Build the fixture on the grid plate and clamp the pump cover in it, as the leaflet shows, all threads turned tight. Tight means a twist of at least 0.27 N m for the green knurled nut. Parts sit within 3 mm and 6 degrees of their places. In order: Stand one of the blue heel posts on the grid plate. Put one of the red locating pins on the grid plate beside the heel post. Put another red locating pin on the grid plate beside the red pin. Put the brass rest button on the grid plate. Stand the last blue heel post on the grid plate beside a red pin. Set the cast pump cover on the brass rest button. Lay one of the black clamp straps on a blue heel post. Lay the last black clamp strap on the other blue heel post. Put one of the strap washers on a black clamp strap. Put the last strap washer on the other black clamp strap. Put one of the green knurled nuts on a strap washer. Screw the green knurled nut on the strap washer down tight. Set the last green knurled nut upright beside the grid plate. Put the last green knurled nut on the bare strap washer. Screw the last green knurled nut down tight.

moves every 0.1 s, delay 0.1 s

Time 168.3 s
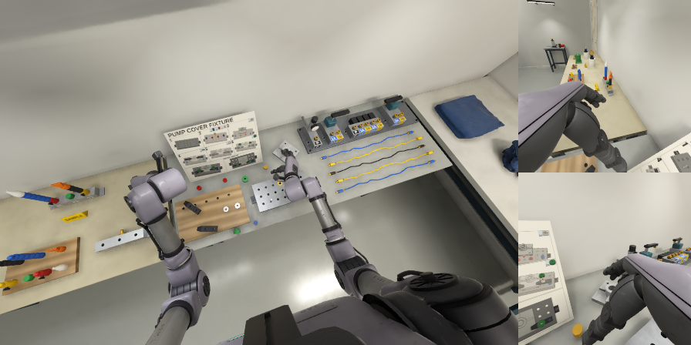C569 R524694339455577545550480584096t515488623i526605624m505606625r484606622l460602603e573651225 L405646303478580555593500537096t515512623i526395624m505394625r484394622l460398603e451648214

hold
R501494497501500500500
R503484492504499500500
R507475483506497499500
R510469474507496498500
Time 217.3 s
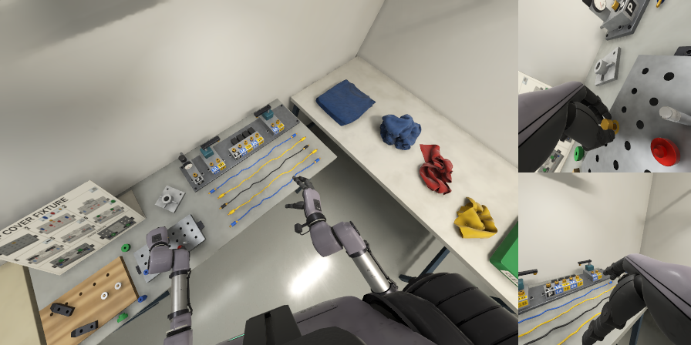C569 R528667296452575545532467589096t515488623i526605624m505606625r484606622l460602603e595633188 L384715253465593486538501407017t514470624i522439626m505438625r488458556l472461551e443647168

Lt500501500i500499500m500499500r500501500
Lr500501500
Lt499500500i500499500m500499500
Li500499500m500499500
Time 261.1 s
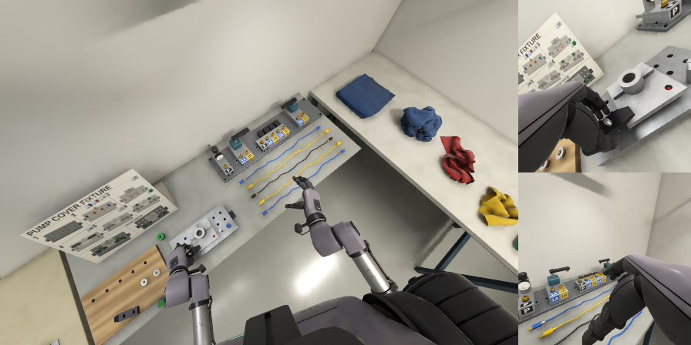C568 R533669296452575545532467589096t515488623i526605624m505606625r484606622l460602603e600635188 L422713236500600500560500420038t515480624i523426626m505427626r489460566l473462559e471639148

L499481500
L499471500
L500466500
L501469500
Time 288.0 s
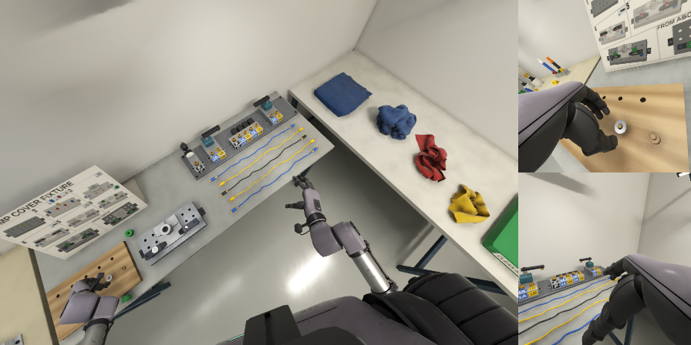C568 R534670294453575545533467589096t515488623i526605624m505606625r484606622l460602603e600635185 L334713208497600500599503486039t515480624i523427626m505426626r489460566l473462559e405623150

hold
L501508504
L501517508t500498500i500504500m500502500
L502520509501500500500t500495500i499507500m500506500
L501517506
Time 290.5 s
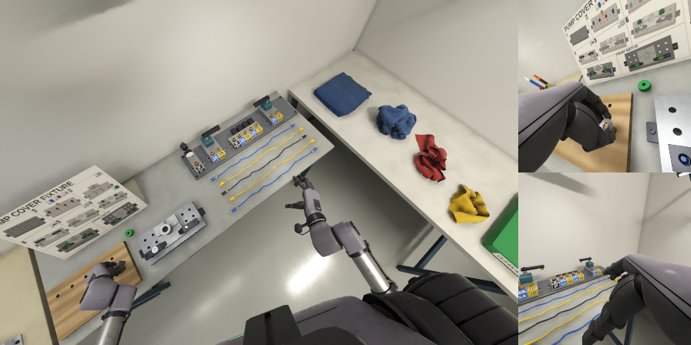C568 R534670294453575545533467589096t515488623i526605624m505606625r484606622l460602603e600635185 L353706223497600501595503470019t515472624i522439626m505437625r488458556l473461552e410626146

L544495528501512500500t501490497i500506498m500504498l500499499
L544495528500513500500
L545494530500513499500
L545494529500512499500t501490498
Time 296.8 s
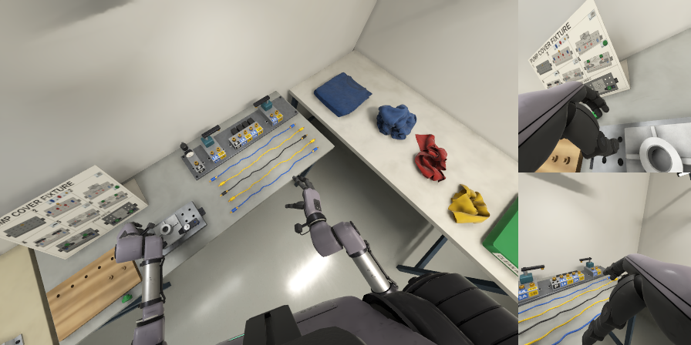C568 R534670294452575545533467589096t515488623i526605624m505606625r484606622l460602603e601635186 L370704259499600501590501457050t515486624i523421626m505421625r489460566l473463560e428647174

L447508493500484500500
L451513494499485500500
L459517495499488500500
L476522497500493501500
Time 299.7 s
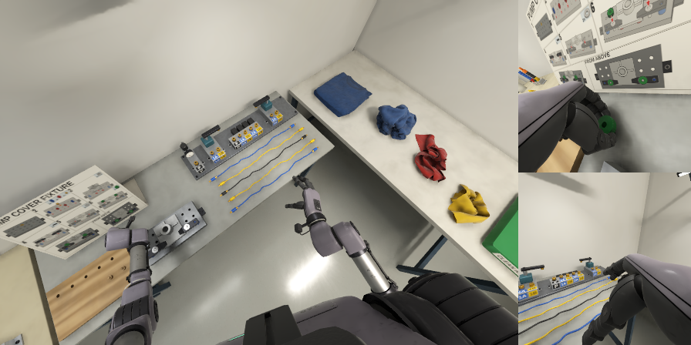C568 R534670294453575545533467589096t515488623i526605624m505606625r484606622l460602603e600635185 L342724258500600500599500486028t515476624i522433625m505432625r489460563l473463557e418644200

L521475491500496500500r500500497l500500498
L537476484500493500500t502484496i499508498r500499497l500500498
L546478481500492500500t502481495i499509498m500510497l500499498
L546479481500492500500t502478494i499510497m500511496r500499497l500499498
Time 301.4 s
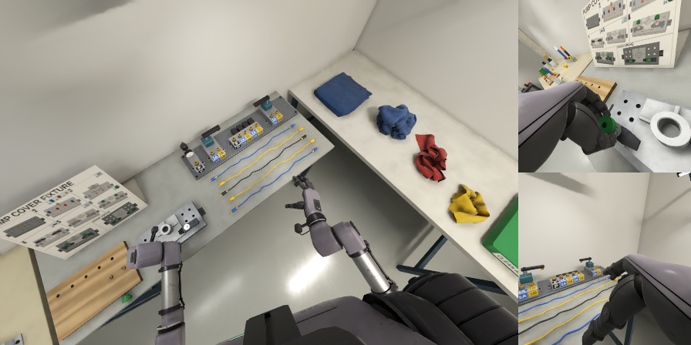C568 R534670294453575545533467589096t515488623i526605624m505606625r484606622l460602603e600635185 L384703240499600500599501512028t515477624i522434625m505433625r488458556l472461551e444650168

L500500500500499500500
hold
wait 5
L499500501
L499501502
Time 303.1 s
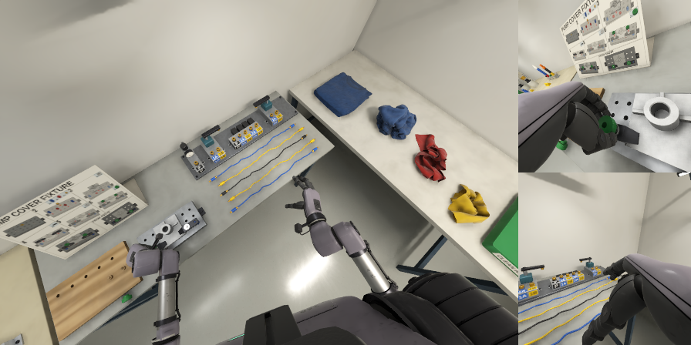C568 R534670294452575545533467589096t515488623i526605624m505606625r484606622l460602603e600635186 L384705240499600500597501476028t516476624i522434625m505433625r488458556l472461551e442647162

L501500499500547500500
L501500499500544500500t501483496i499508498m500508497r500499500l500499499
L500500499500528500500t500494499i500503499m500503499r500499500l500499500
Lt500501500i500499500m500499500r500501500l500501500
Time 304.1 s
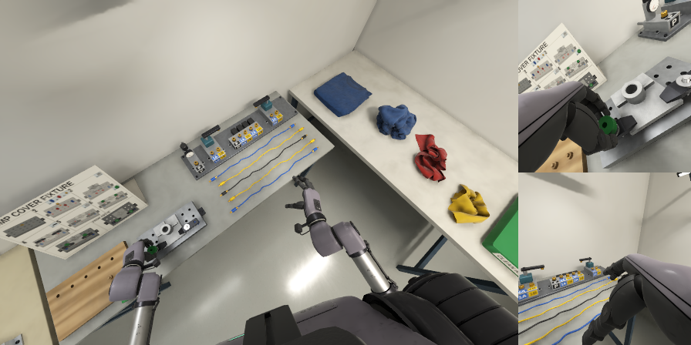C568 R534670294453575545533467589096t515488623i526605624m505606625r484606622l460602603e600635185 L385705240499600500560501420033t516479624i522431625m505430625r488458556l472461552e426635146

Lt499509500i501490500m500490500r500502506l500501505
Lt499504500r500501506l500501505
Lr500500505
Ll500500502
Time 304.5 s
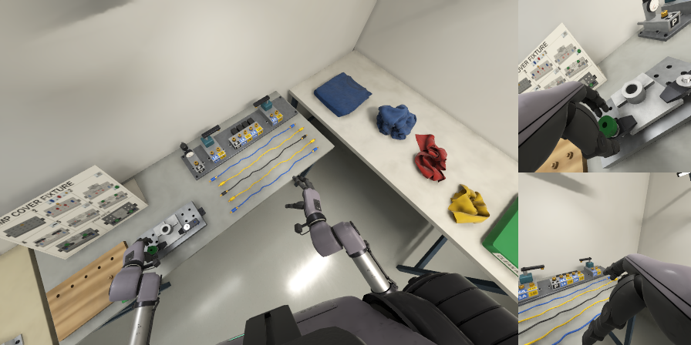C568 R534670294453575545533467589096t515488623i526605624m505606625r484606622l460602603e600635185 L384705240499600500560501420054t515489624i524419625m505419626r489460562l473462557e426635146

Lr500500502l500500501
Ll500500501
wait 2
L487500504500500499500
L475500508
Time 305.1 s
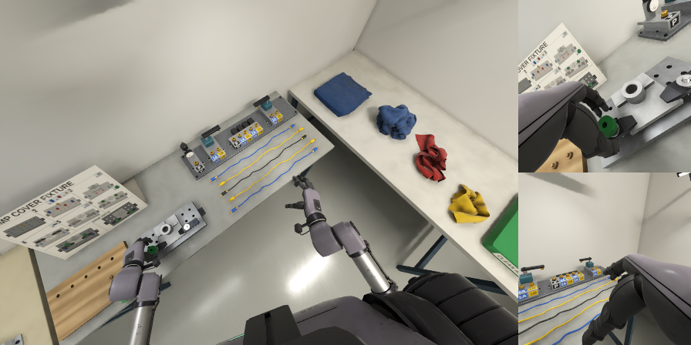C568 R534670294453575545533467589096t515488623i526605624m505606625r484606622l460602603e600635185 L384705240499600500560501420054t515488625i524419625m505418626r489460566l473463559e426635146

L474499511
L483499513t500496500
L491499517t501492500
L498499520t503490500
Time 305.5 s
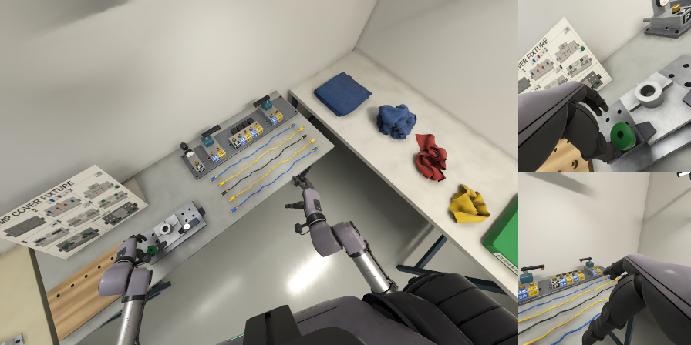C569 R530664293452575545531467589096t515488623i526605624m505606625r484606622l460602603e598630186 L372700241500600499561499421061t512495624i524419625m505418626r489460566l473463559e417629149

L507499519t506489500
L515500515t508492500
L520500509t511496501
L521501499t509503501
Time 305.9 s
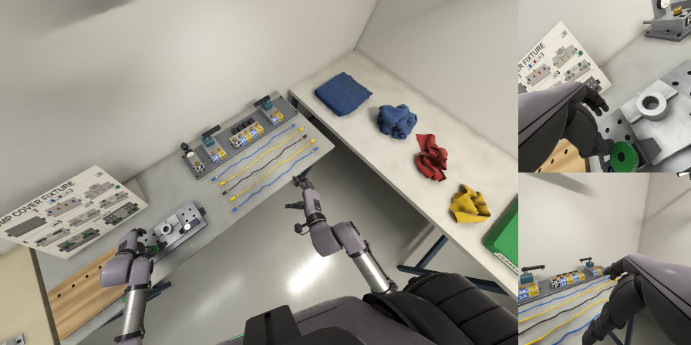C569 R534667294452575545532467589096t515488623i526605624m505606625r484606622l460602603e602633186 L377703249500600500560500420047t510480623i524419625m505418626r489460566l473463559e423637156

L516502488t505507501
L511502483t502510501
L503502481t499512501
L495502480t496512501
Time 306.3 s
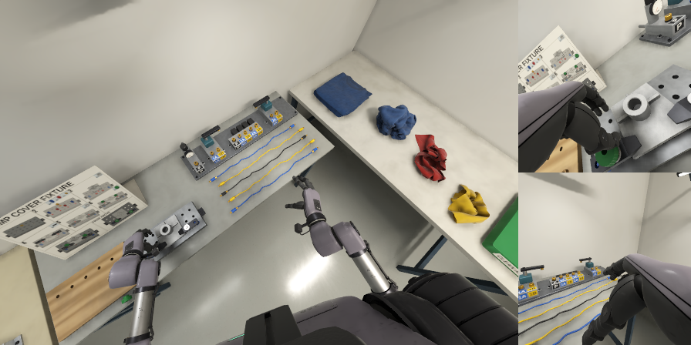C568 R534670294453575545533467589096t515488623i526605624m505606625r484606622l460602603e600635185 L383705248500600500560500420045t522479624i524419625m505418626r489460566l473463559e426639154

L487502485t495510500
L482501492t490505500
L481500502t491499499
L484499510t493494500
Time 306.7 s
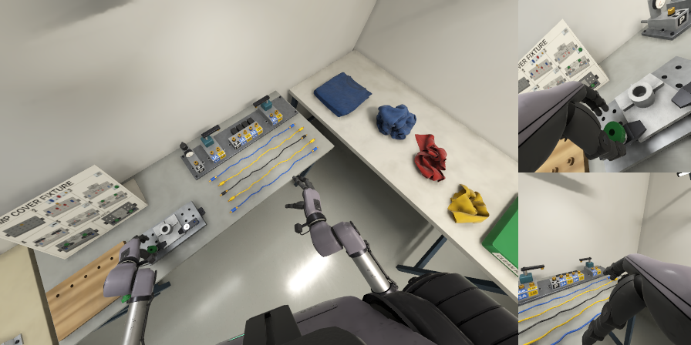C569 R531669294452575545532467589096t515488623i526605624m505606625r484606622l460602603e598635186 L376705242500600500561500421064t520497624i524419625m505418626r489460566l473463559e419634150

L491499516t496490500
L499499519t500488500
L507499518t503487500
L514499516t508488501
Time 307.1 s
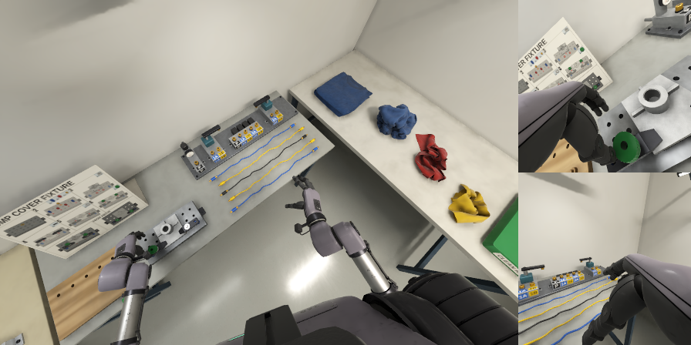C569 R530664293452575545531467589096t515488623i526605624m505606625r484606622l460602603e598630186 L371701244500600499561500421061t507495623i524419625m505418626r489460566l473463559e417631152

L520500508t509493501
L522501499t509500501
L517503488t507506501
L511503483t506511501
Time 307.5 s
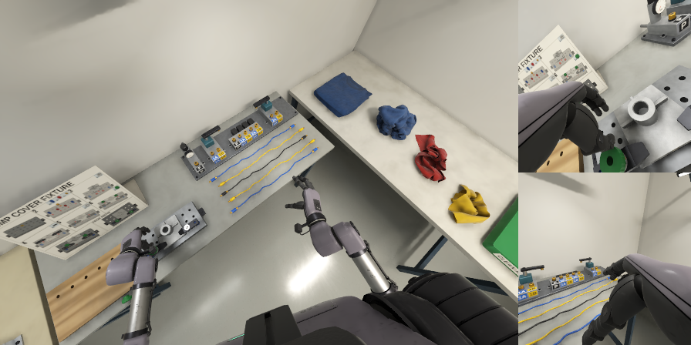C568 R534670294453575546533467589096t515488623i526605624m505606625r484606622l460602603e600635185 L379705251500600500560500420043t512477623i524419625m505418626r489460566l473463559e425640157

L504503480t502515502
L495503479t497517501
L487502484t495515501
L481501491t493509500
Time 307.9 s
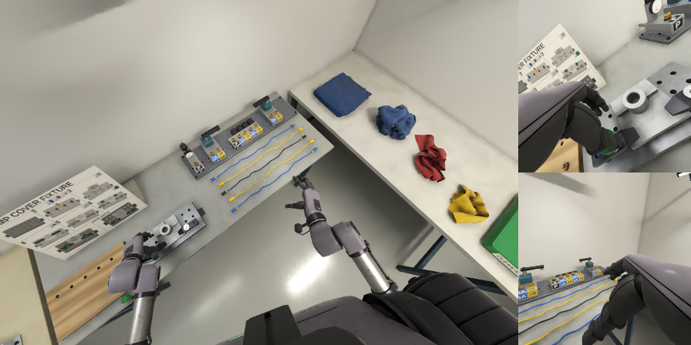C568 R534670294453575545533467589096t515488623i526605624m505606625r484606622l460602603e600635185 L383706245500600500561500421053t525486625i524419625m505418626r489460566l473463559e424637151

L481500502t494501500
L485500510t493495500
L492499516t493490500
L498499519t496487500
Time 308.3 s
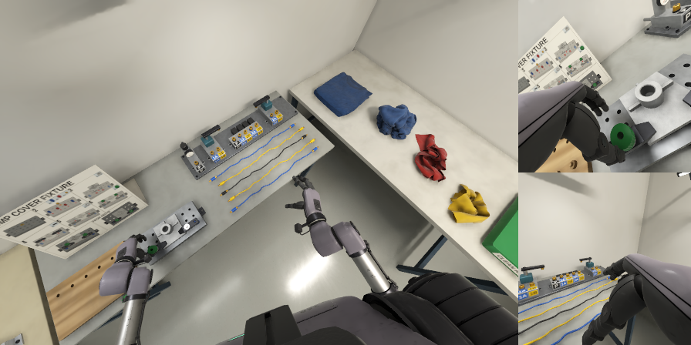C569 R530664293452575545531467589096t515488623i526605624m505606625r484606622l460602603e598630186 L372701241500600499562499421067t515501624i524419625m505418626r489460566l473463559e417630149

L507499519t501485500
L514499517t507485501
L520500510t509489501
L522501500t510497501
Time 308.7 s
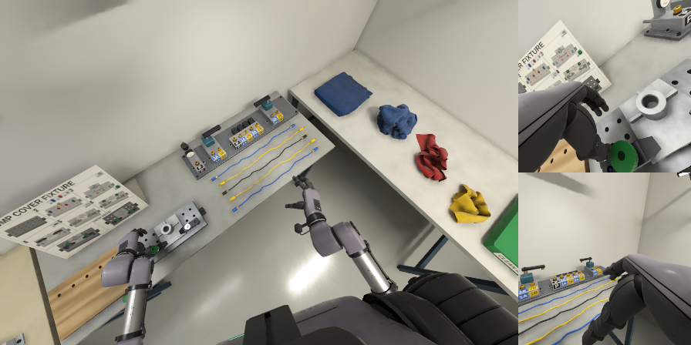C569 R530664293452575545532467589096t515488623i526605624m505606625r484606622l460602603e598630186 L373700247499600500561500420050t504484623i524419625m505418626r489460566l473463559e420634155

L518502489t509504501
L511503483t508509501
L503503480t505515502
L495503479t500517502
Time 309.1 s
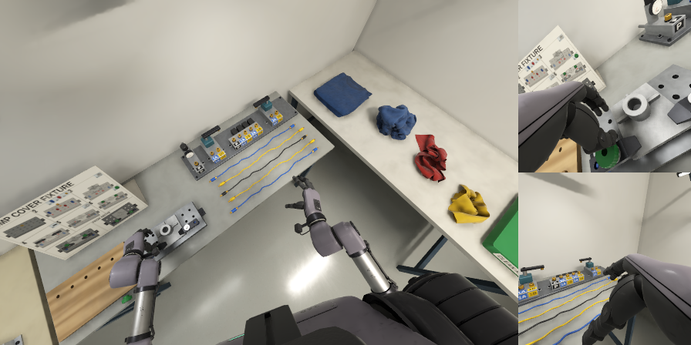C568 R534670294452575545533467589096t515488623i526605624m505606625r484606622l460602603e600635185 L383706249500600501560501420040t520473623i524419625m505418626r489460566l473463559e426640154

L487502483t496518501
L482502489t489513500
L481500500t488503500
L484499510t490496500
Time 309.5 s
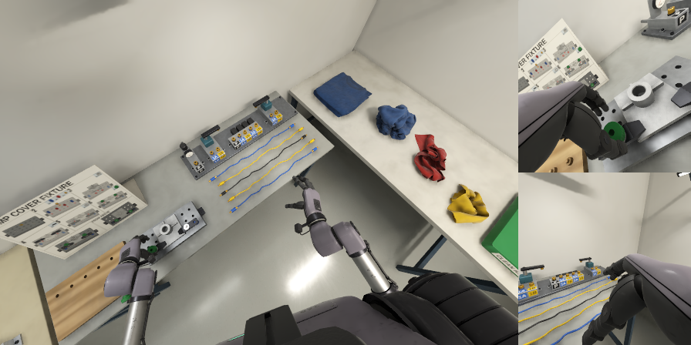C569 R531669294452575545532467589096t515488623i526605624m505606625r484606622l460602603e598635186 L376706242500600500561500421064t523497624i524419625m505418626r489460566l473463559e419635150

L491499517t494493500
L498499519t498490500
L507499519t503488501
L514499516t508488501
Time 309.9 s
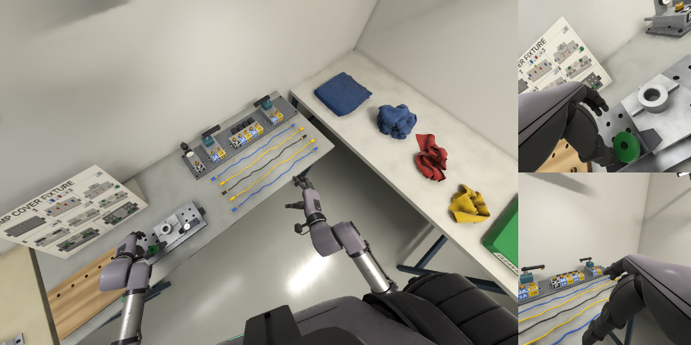C569 R530664293452575545531467589096t515488623i526605624m505606625r484606622l460602603e598630186 L371701244500600499561500421064t506497623i524419625m505418626r489460566l473463559e418632153

L520500509t510490501
L523502500t511498501
L519503489t510505501
L511503482t508510501
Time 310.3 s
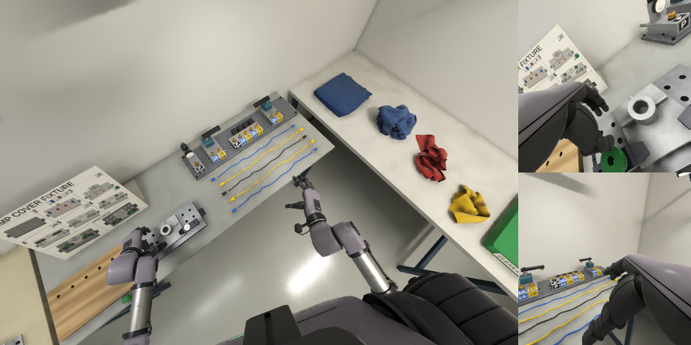C568 R534670294453575546533467589096t515488623i526605624m505606625r484606622l460602603e600635185 L380706251500600500560501420043t513476623i524419625m505418626r489460566l473463559e425641157

L503503480t504514502
L497503480t498516501
L495502486t497514501
Lt494509500
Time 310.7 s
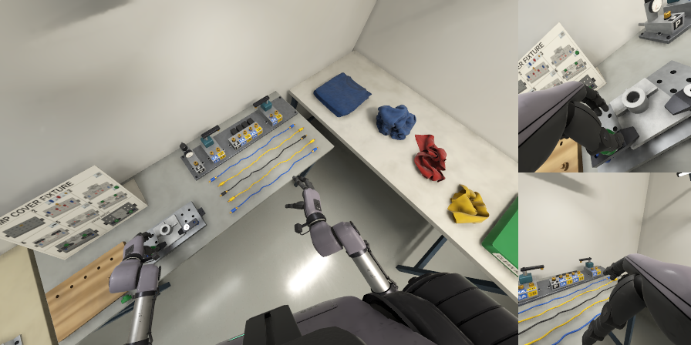C568 R534670294453575545533467589096t515488623i526605624m505606625r484606622l460602603e600635185 L383706245500600500561500421052t526486624i524419625m505418626r489460566l473463559e425638151

Lt494503500
Lt494500500
Lt493497500
Lt494496500
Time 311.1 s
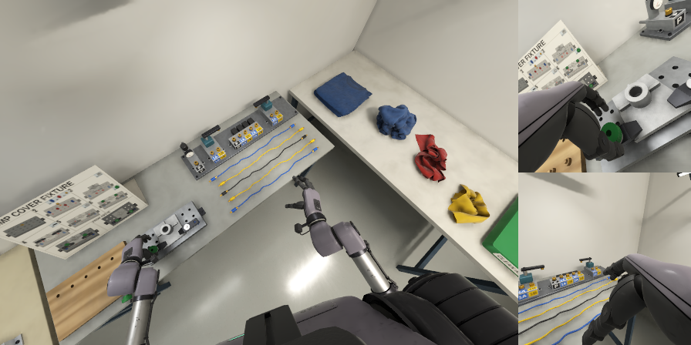C568 R534670294453575545533467589096t515488623i526605624m505606625r484606622l460602603e600635185 L382707243500600500561500420061t518495624i524419625m505418626r489460566l473463559e424637150

L496500499t495495500
L488500498t497494500
L483499500t498492500
L484499507t500492500
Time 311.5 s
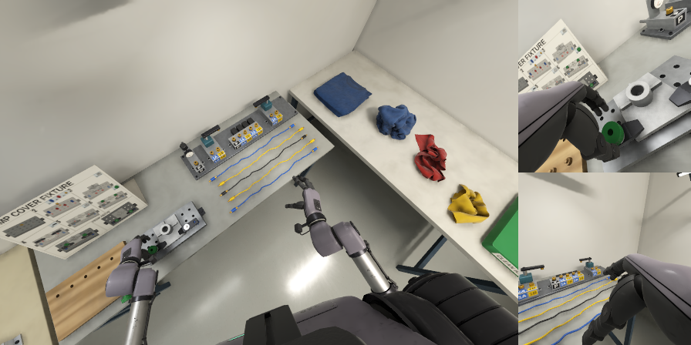C568 R534670294453575545533467589096t515488623i526605624m505606625r484606622l460602603e600635185 L380707242500600500560500420060t512494624i524419625m505418626r489460566l473463559e422635150

L489500514t502492499
L495500518t504492499
L503500518t506493500
L511500516t507495500
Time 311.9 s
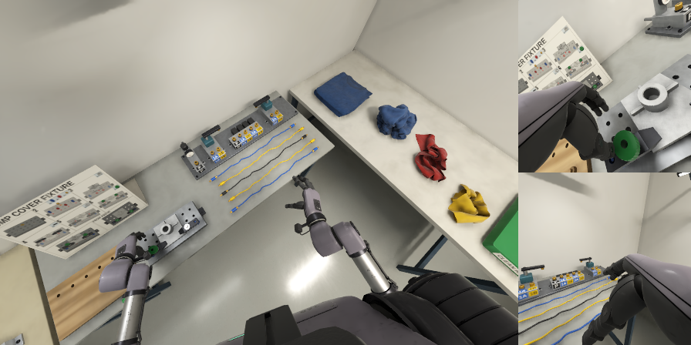C569 R530664293452575545531467589096t515488623i526605624m505606625r484606622l460602603e598630186 L371701244500600500561500421054t509488623i524419625m505418626r489460566l473463559e417631152

L518501510t508499501
L521502501t507503501
L518503493t506507501
L513503485t503510501
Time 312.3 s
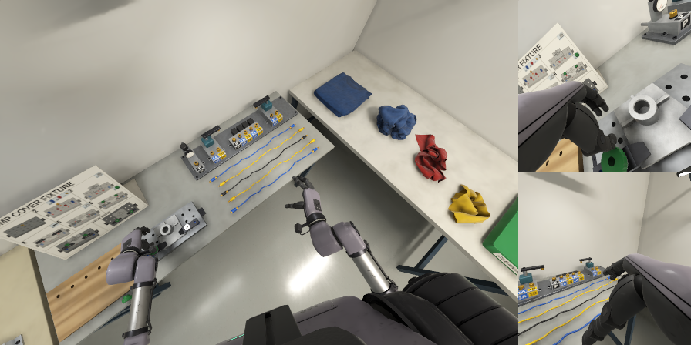C568 R534670294453575546533467589096t515488623i526605624m505606625r484606622l460602603e600635185 L380706251500600500560500420044t516478623i524419625m505418626r489460566l473463559e425641157

L507503481t500512501
L499502479t496513501
L490502483t495511501
L483501488t494507500
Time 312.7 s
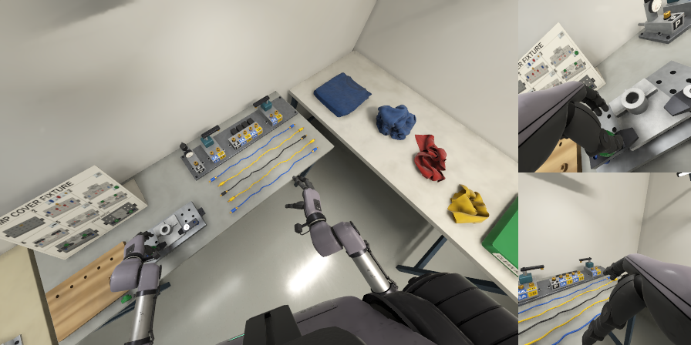C568 R534670294453575545533467589096t515488623i526605624m505606625r484606622l460602603e600635185 L383707245500600500561500421054t523487624i524419625m505418626r489460566l473463559e426638152

L484500492t494500500
L489500492t493495500
L502500492t494493500
L521499494t498494500
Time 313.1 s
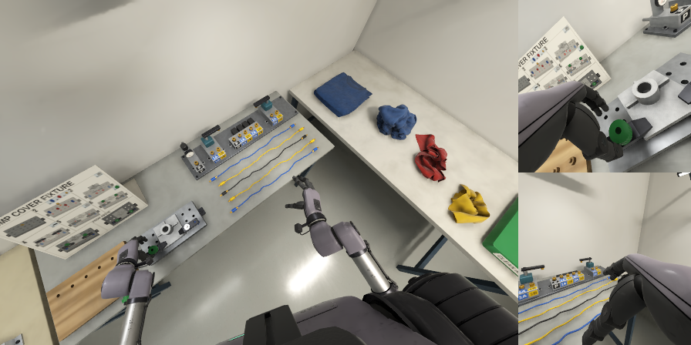C569 R534667294452575545532467589096t515488623i526605624m505606625r484606622l460602603e602633186 L378704240500600500561500421061t516494625i524419625m505418626r489460566l473463559e422631148

L526499498t501496500
L515500500t502497500
hold
hold
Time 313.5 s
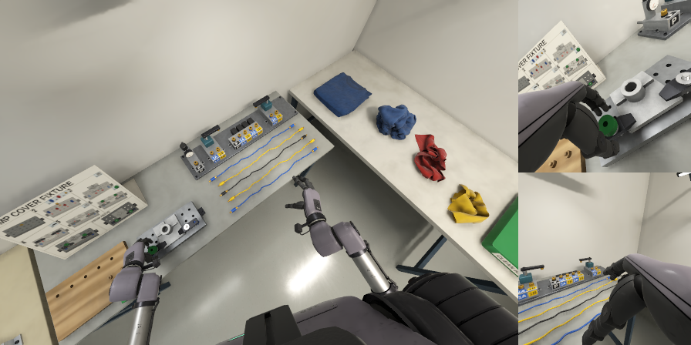C568 R534670294453575545533467589096t515488623i526605624m505606625r484606622l460602603e600635185 L384707240500600500560500420055t514489625i524419625m505418626r489460566l473463559e426635146

Lt500498500i500503500m500504500
Lt500499500i500501500m500501500
Lt501493499i500503500m500503499r500500499l500500499
Lt500499500i500501500m500502500r500500501l500500501
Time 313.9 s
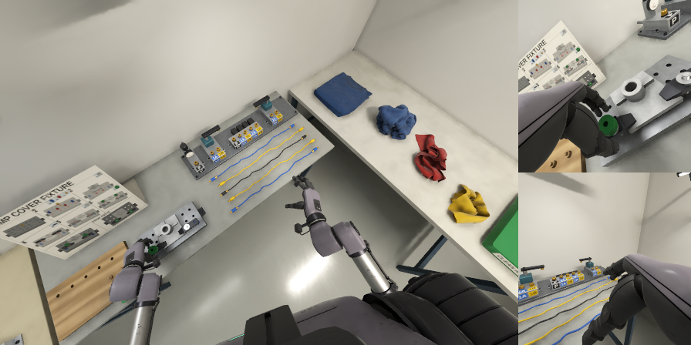C568 R534670294453575545533467589096t515488623i526605624m505606625r484606622l460602603e600635185 L384707240500600500560500420051t515487625i523420625m505420626r489460566l473463559e426635146

Lm500501500r500500501l500500501
Lt500492499i500505499m500505499r500500499l500500499
Lt500499500i500501500m500501500r500500499l500500499
Lt500494500i500503500m500503500
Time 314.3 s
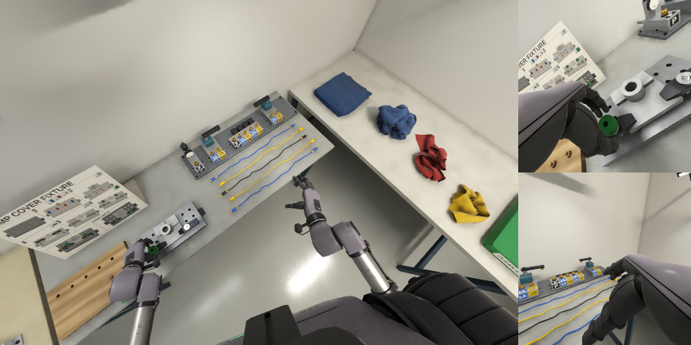C568 R534670294453575545533467589096t515488623i526605624m505606625r484606622l460602603e600635185 L384707240500600500560500420046t515484624i523422625m505422625r489460566l473463560e426635146

Lt500503501i500499501m500499501r500500501l500500501
Lt500502500
Li500499500
hold
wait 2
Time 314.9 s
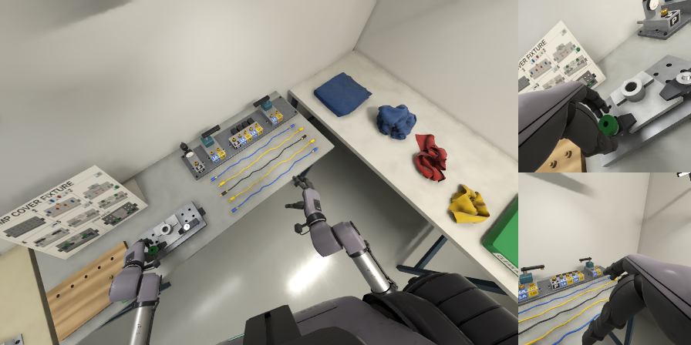C568 R534670294453575545533467589096t515488623i526605624m505606625r484606622l460602603e600635185 L384707240500600500560500420045t515483624i523423625m505424626r489460566l473463560e426635146

hold
L501500500
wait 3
L500501500500482500500
L500501501500464500500
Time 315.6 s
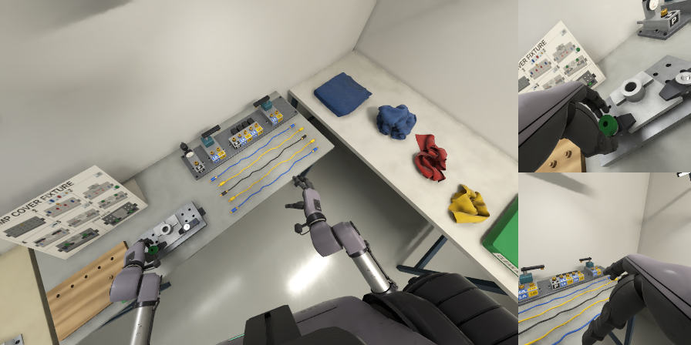C568 R534670294452575545533467589096t515488623i526605624m505606625r484606622l460602603e600635185 L384707239500600500563500422045t515483624i523423625m505424626r489460566l473463560e426635146

L502501502500457500500
L500500501500455500500
L499500501499456500500
L499499501499455501500t500498500i500502500m500502500
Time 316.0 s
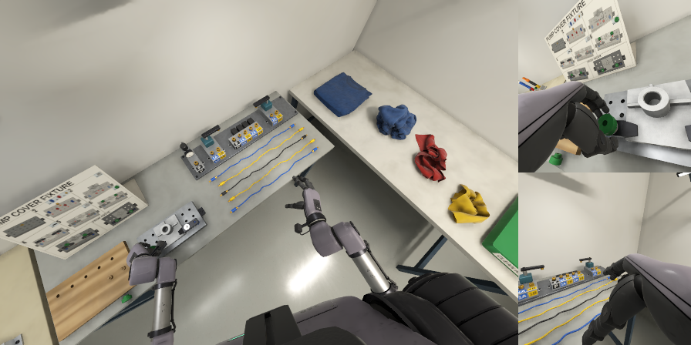C568 R534670293453575545533467589096t515488623i526605624m505606625r484606622l460602603e600635185 L385707240501600500597499475045t515483624i523423625m505424626r489460566l473463560e439645156

L500499501499456501500t500495500i500505500m500506500
L500500501499459500500
L499500501499474500500t500496500i500505500m500506500
Lt500496500i500505500m500506500
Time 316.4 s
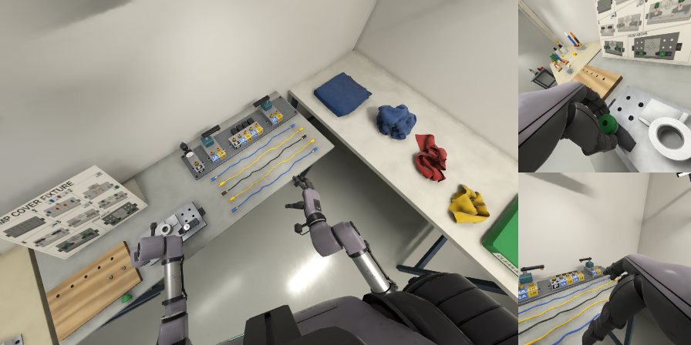C568 R534670294453575546533467589096t515488623i526605624m505606625r484606622l460602603e600635185 L384707240501600500594499534036t515479624i523428625m505429626r489460566l473463560e444651173

L500500499i500505500m500501499
Lt500496500i500505500
Lt500494499i500503499m500505498r500500499
L501500500500502500500t501481495i499510497m500513496r500500497l500500498
L501500500500512500500t502473491i499514496m500516495
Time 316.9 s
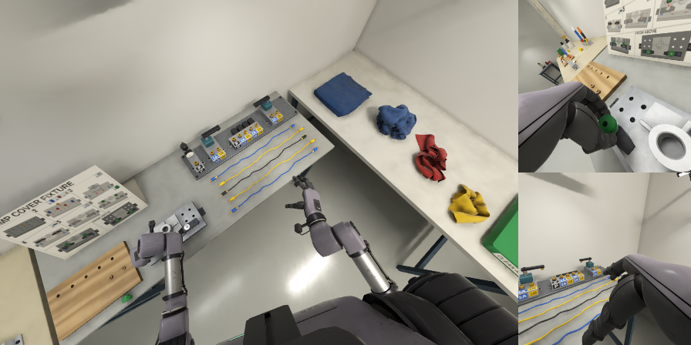C568 R534670294453575545533467589096t515488623i526605624m505606625r484606622l460602603e600635185 L384707240500600500593500537031t515476624i522431626m505430625r489460566l473463560e444652176

L501500500500523500500t502472491i499515496m500516495r500500497l500500497
L501500500500528500500t503470489i499516495m500517494r500500497
L501500499501530500500t503467486i499518494m500519492l500500498
L501500499501529500500t504465485i498519493m500520491r500500497l500500498
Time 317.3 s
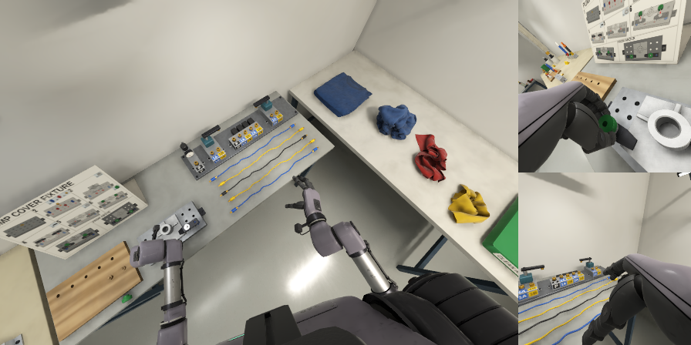C568 R534670294452575545533467589096t515488623i526605624m505606625r484606622l460602603e600635186 L384707240500600499599500510027t515474624i522432625m505432625r489460562l473462557e444650169

L500500499500529500500r500500497l500500498
L500500499500529500500l500500498
L500500499501530499500t503465485i499518494m500519492r500499497l500499498
L500500499501530499500
